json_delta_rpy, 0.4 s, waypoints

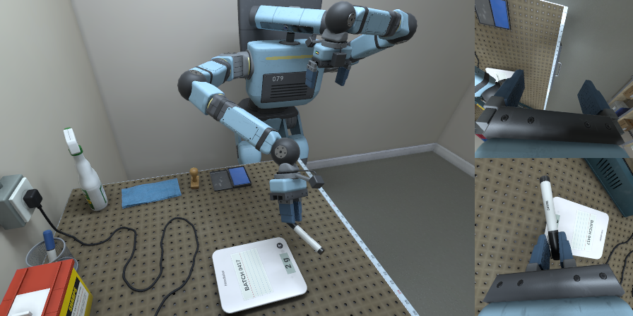R 857 -305 135, 63 -6 -78, 34 -88 34, 18. L 573 -104 387, 0 0 -100, 0 100 0, 94. Camera 1247 -561 651, -78 21 -59, 25 97 2

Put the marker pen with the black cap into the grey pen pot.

{"right": {"position": {"x": -29.4, "y": -86.2, "z": 39.0}, "rotation": {"roll": -19.2, "pitch": 3.5, "yaw": 15.8}, "grip": 0.00}, "left": {"position": {"x": 0.0, "y": 0.5, "z": 0.0}}}
